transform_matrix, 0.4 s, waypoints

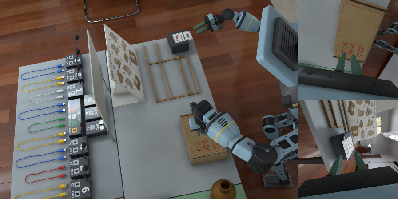R 595 -530 880, 90 31 -31, 30 9 95, 37. L 568 235 962, -1 0 -100, -97 -25 1, 18. Base. Camera 609 991 2407, 13 -54 -83, -99 -9 -10
right matrix: -0.326 0.298 0.897 0.595 0.945 0.088 0.314 -0.530 0.015 0.951 -0.310 0.880; gripper: 0.037
left matrix: 0.254 -0.967 -0.011 0.568 -0.967 -0.254 -0.004 0.235 0.001 0.012 -1.000 0.962; gripper: 0.018
base: 0.000 0.000 0.000

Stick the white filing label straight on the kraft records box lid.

right matrix: -0.321 0.178 0.930 0.633 0.947 0.043 0.318 -0.517 0.017 0.983 -0.182 0.854; gripper: 0.014
left matrix: 0.254 -0.967 -0.012 0.568 -0.967 -0.254 -0.003 0.235 0.000 0.012 -1.000 0.961
